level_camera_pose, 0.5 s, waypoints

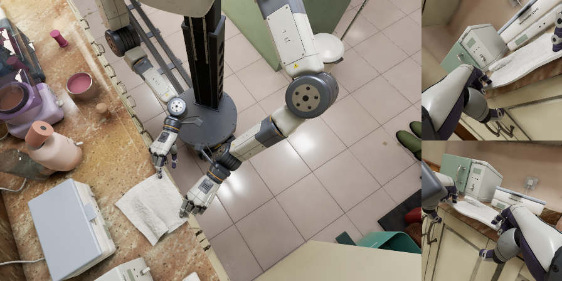R -183 824 197, -1 72 -69, -49 -60 -63, 39, tips 15 10 124, 15 85 126, 6 44 74, -10 40 66, -22 39 59. L -101 823 65, -37 80 -48, 49 61 62, 38, tips 15 -11 124, 15 -84 126, 6 -44 74, -10 -40 66, -22 -39 59. Base. Camera 817, -3 94 35, 100 3 0
R454706299499572431451440437039t500500500i500500500m500500500r500500500l500500500 L475706266463580452549561562038t500500500i500500500m500500500r500500500l500500500 B500500500

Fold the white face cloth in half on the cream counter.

R454705299500572431451440437037i500497500 L475705266463580453549560563036i500506500
